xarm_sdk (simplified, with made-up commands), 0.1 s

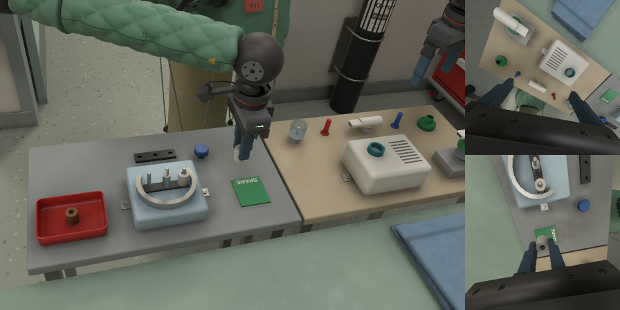R 643 -468 146, 0 0 -100, -94 33 0, 23. L 742 -21 252, 0 0 -100, 0 -100 0, 110. Camera 1117 -939 752, -53 50 -68, 59 79 12
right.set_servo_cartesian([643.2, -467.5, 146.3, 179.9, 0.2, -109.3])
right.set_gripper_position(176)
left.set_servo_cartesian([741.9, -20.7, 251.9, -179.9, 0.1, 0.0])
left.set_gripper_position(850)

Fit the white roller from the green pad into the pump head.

right.set_servo_cartesian([621.4, -514.0, 149.4, 179.8, -0.1, -109.4])
right.set_gripper_position(6)
left.set_servo_cartesian([741.8, -21.2, 252.1, -179.9, 0.0, 0.1])
